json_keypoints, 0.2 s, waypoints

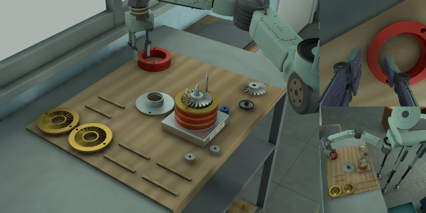R 855 -100 65, 0 0 -100, -46 -89 0, 36. Base. Camera 23 911 780, 48 -65 -59, -81 -59 -1
{"arm": {"points": [855.1, -100.3, 185.2, 867.4, -75.5, 65.2, 841.9, -125.2, 65.3]}, "base": [0.0, 0.0, 0.000]}

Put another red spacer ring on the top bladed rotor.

{"arm": {"points": [856.3, -100.4, 171.2, 868.7, -75.5, 51.2, 843.5, -125.4, 51.3]}}
